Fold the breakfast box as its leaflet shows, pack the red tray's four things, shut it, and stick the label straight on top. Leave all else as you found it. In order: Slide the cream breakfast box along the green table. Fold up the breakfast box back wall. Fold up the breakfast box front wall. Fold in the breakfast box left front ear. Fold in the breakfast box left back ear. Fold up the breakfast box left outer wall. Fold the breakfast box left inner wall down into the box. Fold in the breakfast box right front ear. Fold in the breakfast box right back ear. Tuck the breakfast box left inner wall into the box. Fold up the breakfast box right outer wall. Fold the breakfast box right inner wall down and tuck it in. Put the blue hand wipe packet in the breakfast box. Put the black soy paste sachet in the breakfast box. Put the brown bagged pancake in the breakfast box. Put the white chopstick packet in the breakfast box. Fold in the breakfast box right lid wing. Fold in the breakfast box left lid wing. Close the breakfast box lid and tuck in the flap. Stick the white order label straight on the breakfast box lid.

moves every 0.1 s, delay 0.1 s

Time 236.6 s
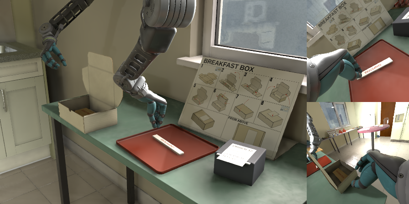C520 R392585609562572470458499409036t515521625i524572625m506572625r490540566e430495677 L504618508501600500421501439000t515460624i521449626m504447625r488448622e510512435

L508506496500502500500t500519500i500482500m500483500r500478500
L510507494500503500500i500486499m500486500r500485500
L510508494500503500500r500493499
L511508494500503500500m500497500
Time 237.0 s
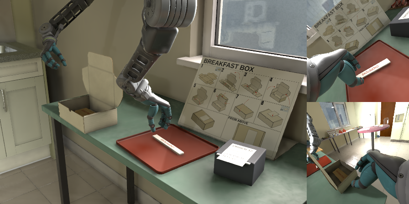C520 R392585609562572470458499409036t515521625i524572625m506572625r490540566e430495677 L508620506501600500419501441036t515479624i521428626m504428625r487426622e511512435

L510508494500503500500
L510508494500502500500
L510507494500502500500
L509506495500502500500
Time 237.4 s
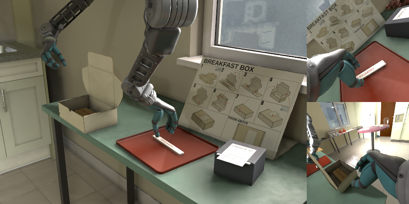C520 R392585609562572470458499409036t515521625i524572625m506572625r490540566e430495677 L512623503501600500417501444042t515481624i521425625m504425625r487425621e511512435

L506504497
L502502499500501500500
hold
hold
